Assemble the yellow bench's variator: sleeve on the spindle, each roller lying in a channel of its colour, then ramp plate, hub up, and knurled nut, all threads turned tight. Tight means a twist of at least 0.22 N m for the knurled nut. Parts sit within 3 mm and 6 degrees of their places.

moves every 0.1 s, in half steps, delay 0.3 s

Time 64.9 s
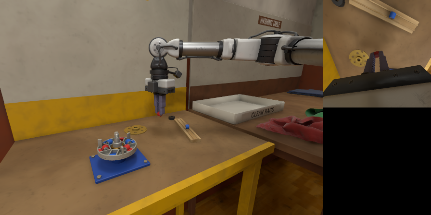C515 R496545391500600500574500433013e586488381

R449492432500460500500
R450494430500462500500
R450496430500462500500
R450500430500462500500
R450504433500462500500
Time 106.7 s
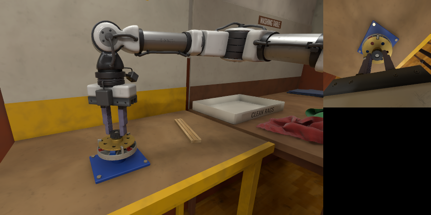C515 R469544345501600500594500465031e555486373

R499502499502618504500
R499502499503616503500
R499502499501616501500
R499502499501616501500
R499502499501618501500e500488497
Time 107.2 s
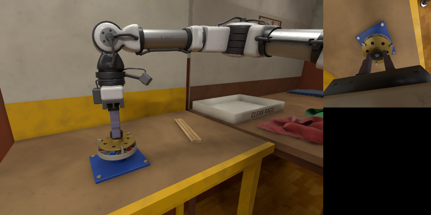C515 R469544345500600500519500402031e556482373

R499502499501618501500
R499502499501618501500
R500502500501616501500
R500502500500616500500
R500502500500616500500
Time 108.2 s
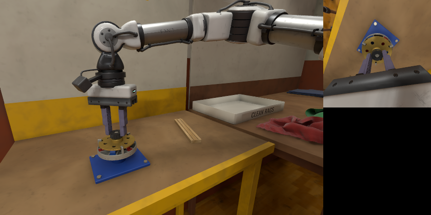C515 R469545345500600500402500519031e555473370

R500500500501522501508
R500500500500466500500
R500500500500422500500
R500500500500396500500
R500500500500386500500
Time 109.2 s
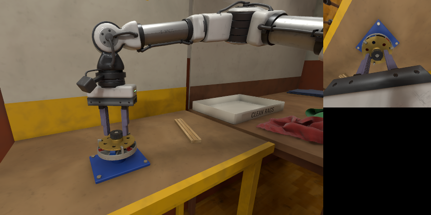C515 R469545345500600500400500495039e556473371

R500500500501382499500
R500502500501382499500
R500500500501382499500
R500500500499380499500
R500500500499380499500
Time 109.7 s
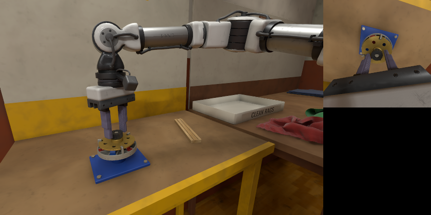C515 R469545345500600500454500411039e556478372

R500500500500382500500
R500500500500382500500
R500500500501382499500
R500500500501380499500
R500500500500380500500
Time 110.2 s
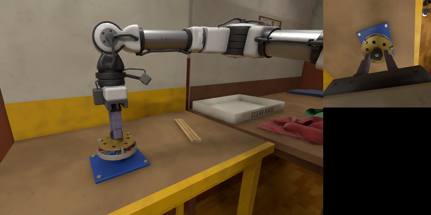C515 R469545345499600500554500416039e556483373

R500502500499380499500
R500502500500382497500
R500500500501382499500
R500498500500382500500
R500500500500380500500
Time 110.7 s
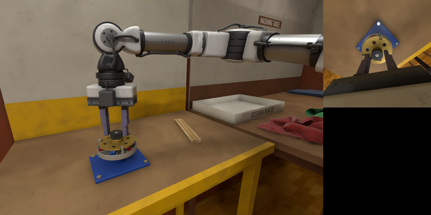C515 R469545345499600500600501495039e556486374

R500502500501380499500
R500500500501380499500
R500498500500382497500
R500500500499388499489
R500500500500424500500
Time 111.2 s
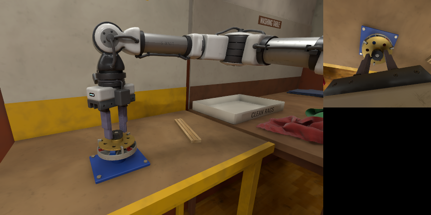C515 R469545345499600500555500584039e556489374

R500500500500464500500
R500500500500490500500e501508501
hold
hold
R500500500500500500496
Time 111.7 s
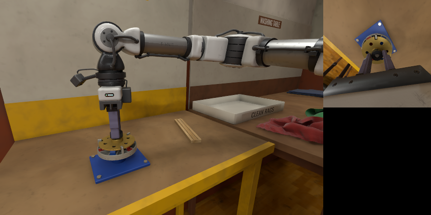C515 R469545345500600500481500598031e555490374

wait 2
R500500500500546500500
R500500500500592500500
R500500500500616500500
R500500500500618500500
R500500500499618501500
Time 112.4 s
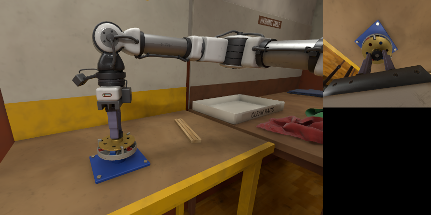C515 R469545345500600500501500600031e555491374

R500500500500618503500
R500500500501620501500
R500500500499620501500
R499500499499618501500e499496499
R500500500501618501500
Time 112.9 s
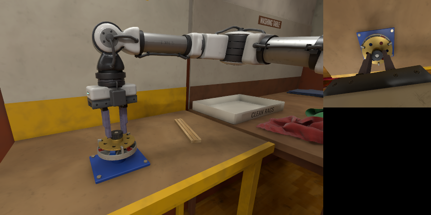C515 R469545345500600500586500551031e555488374

R499500499500618503500
R500500500500618503500
R500500500500618503500
R500500500501620501500
R499500499501620501500
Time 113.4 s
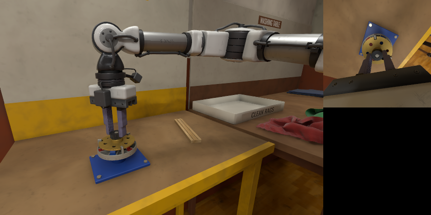C515 R469545345500600500587500451031e555486373

R499500499501618501500
R499500499501618501500
R500500500503618503500e501488499
R500500500503618503500
R500500500501618501500
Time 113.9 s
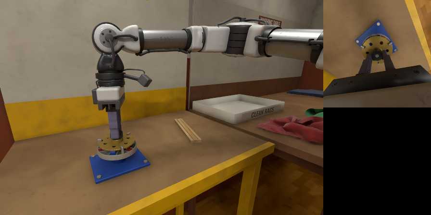C515 R469545345500600499502499400031e555482373

R500500500500620500500
R499500499500620500500
R499500499500618500500
R500500500501618501500
R500500500501618501500
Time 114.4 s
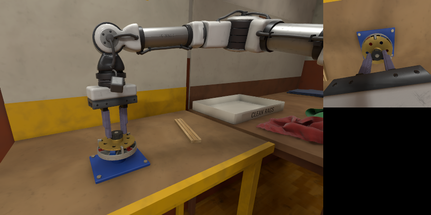C515 R469545345500600500415500448031e556478372

R500500500501618501500
R500500500499618501500
R500500500500612503510
R500500500501574501504
R500500500501524501508
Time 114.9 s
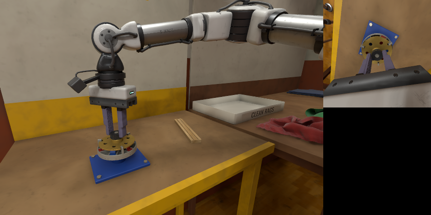C515 R469545345500600500412500547031e555472370

R500500500500466500500
R500500500500422500500
R500500500500396500500
R500500500500386500500
R500500500500382500500
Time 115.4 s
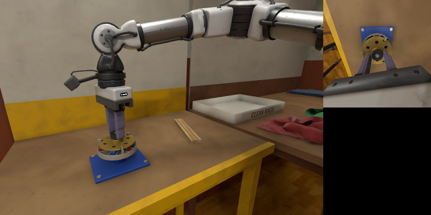C515 R469545345500600500427500568035e555469369

R500502500500380500500
R500500500501380499500
R500500500501382499500
R500500500500382500500
R500502500500382500500
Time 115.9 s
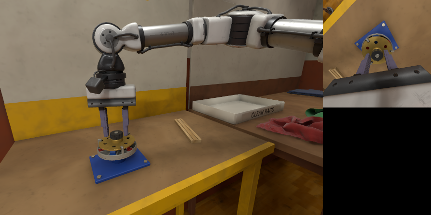C515 R469545345500600500403500474039e556475371

R500500500500380500500
R500498500501380499500
R500500500501382499500
R500500500501382499500
R500500500499380499500
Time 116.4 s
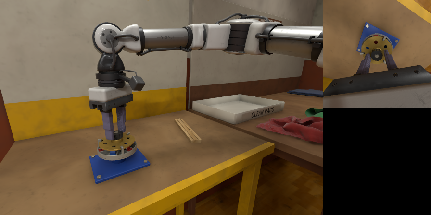C515 R469545345499600500474500403039e556480373

R500500500499380499500
R500500500500382500500
R500500500501382499500
R500500500501380499500
R500502500500380500500
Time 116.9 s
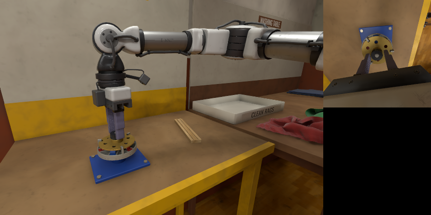C515 R469545345500600500571500429039e556484373

R500500500499382499500
R500500500500382497500
R500500500501380499500
R500500500500380500500e499516501
R500500500500382500500
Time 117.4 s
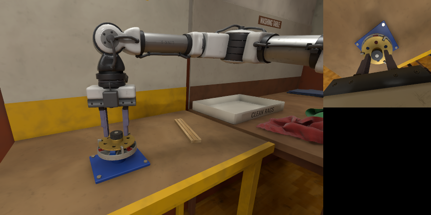C515 R469545345500600500597500525039e556487374

R500500500501382499500
R500500500501380499500
R500500500499388499489
R500500500499424499500
R500500500500464500500
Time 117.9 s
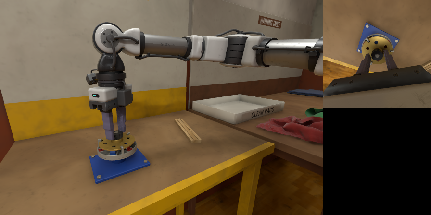C515 R469545345500600501526500596039e555490374

hold
R500500500500498500500
R500500500500500500496
hold
hold
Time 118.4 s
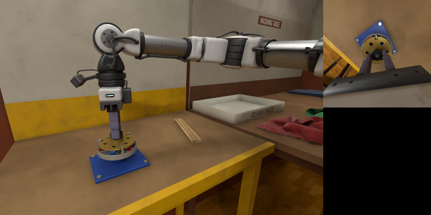C515 R469545345500600500481500598031e555491374

hold
R500500500500546500500
R500500500500592500500
R500500500500616500500
R500500500501618501500
R500500500501618501500e500498500
R500500500501618501500
R500500500500620500500
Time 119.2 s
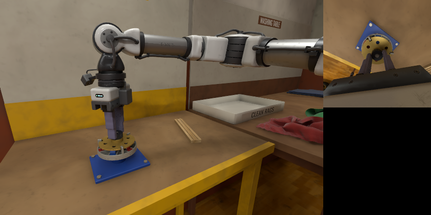C515 R469545345500600500531500595031e555490374

R500500500500620500500
R500500500501618501500
R500500500500618503500
R500500500500618503500
R500500500500618503500
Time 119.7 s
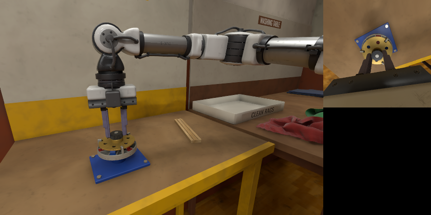C515 R469545345500600500595500531031e555488374

R500500500500618503500
R500500500500620503500
R500500500501620501500
R500500500501618501500
R500500500501618501500
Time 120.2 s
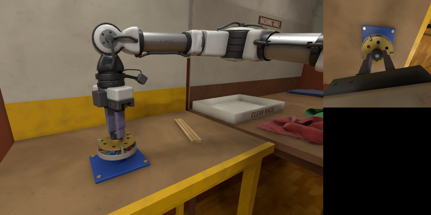C515 R469545345500600500568499427031e555485373

R500500500501618501500
R500500500501618501500e500488497
R500500500501618501500
R500500500501620501500
R500500500501620501500
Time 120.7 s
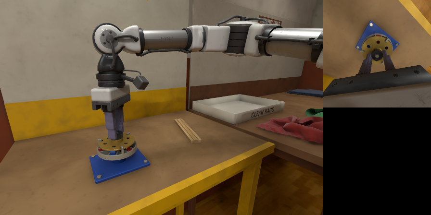C515 R469545345500600499471499404031e556481373

R500500500500618500500
R500500500500618500500
R500500500500618500500
R499500499500614500500
R500500500500470500500
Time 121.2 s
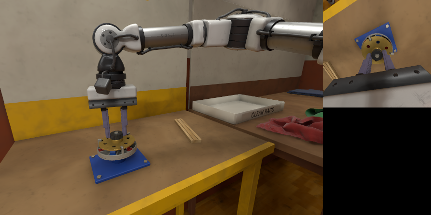C515 R469545345500600500403500477031e556477372

hold
R501500501500440500494
hold
R500500500
R500500500500508500500
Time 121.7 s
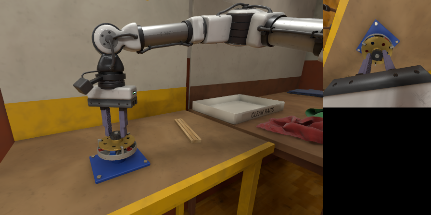C515 R469546345500600500400500509031e556475371

R500500500500534500500
R500500500500558500500
R500500500500572500500
R500500500500576500500
R501500501500576500500
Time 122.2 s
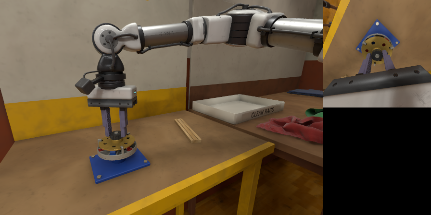C515 R469546345500600500401500516032e556475371

R501500501501564501500
R500500500501538501500
hold
hold
R500500500500504500510
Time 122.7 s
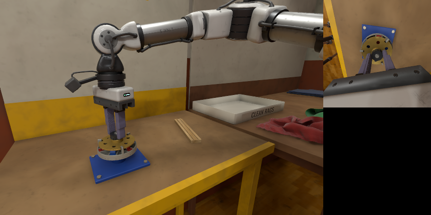C515 R469546345500600501424500566032e555471370

R500500500500504500504
hold
hold
hold
hold
R500498500499502501525
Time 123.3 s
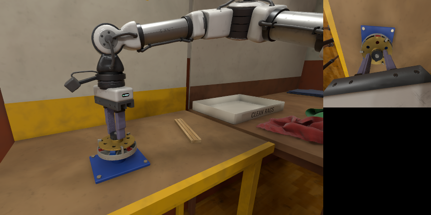C515 R469546345500600501426499568035e555470369

R500492500
R500482500499500499500
R500464500
R500444500
R500434500e508478494
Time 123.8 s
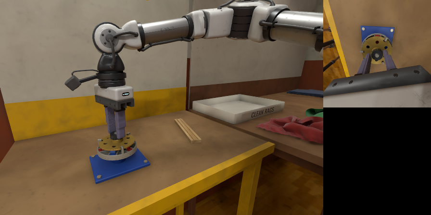C515 R469545345499600500428499569035e556470370

R500432500e504498501
R500448500e504506504
R500466500e501502501
R500484500
R500492500
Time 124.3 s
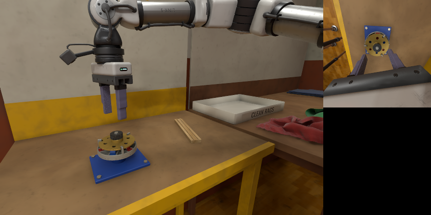C515 R469530345500600500427500569060e557466368

hold
hold
hold
hold
hold
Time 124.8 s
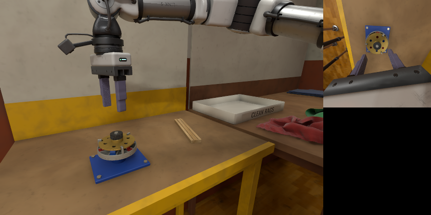C515 R469527345500600500427500569060e557466369

hold
hold
hold
hold
hold
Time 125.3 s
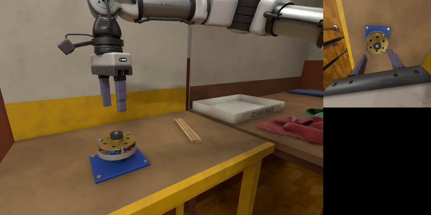C515 R469527345500600500427500569060e557466369

hold
hold
hold
hold
hold
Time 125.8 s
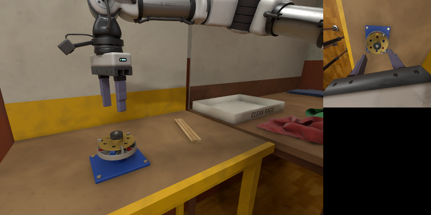C515 R469527345500600500427500569060e557466369

done
